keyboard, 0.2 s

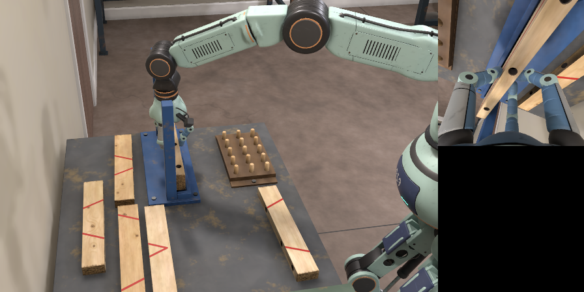R -120 801 1210, 3 100 8, -98 4 -17, 21, tips 0 -25 147, 12 11 143, -11 11 144. Base. Camera 876, 1 56 83, 100 -1 0

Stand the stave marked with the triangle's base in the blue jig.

> d1 f9 s1 x16
